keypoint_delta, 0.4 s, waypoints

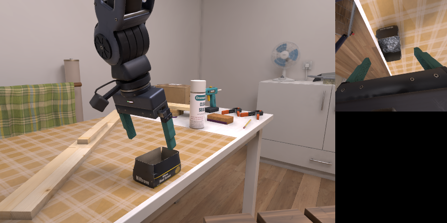R -40 168 493, 20 94 27, -81 0 59, 110. Camera 274, 0 21 98, 100 0 0

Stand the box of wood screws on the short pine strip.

R516580521501500500503500502
